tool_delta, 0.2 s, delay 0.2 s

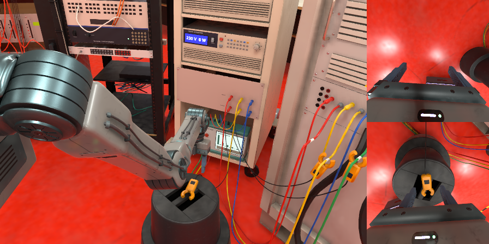R 50 765 876, -1 97 -24, 94 -7 -34, 62. L -636 610 1046, 0 100 0, 100 0 -5, 110. Camera 1258, 0 53 85, 100 -1 0

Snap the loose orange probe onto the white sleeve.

R502499514502500500500 L500500500
